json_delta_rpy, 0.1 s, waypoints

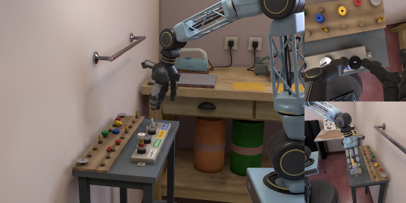R 503 -357 112, 22 -14 -96, -40 -91 4, 26, tips 0 -26 176, 30 103 173, 0 23 178, -30 102 172. Camera 495 1294 607, 2 -96 -28, -100 -2 0

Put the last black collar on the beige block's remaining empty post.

{"arm": {"position": {"x": 1.5, "y": -1.3, "z": -9.4}, "grip": 0.07, "thumb": {"thumb_x": 0.0, "thumb_y": 4.1, "thumb_z": -1.4}, "index": {"index_x": 0.0, "index_y": -0.6, "index_z": 0.6}, "middle": {"middle_x": 0.0, "middle_y": -7.2, "middle_z": -2.2}, "ring": {"ring_x": 0.0, "ring_y": 0.1, "ring_z": -0.1}}}
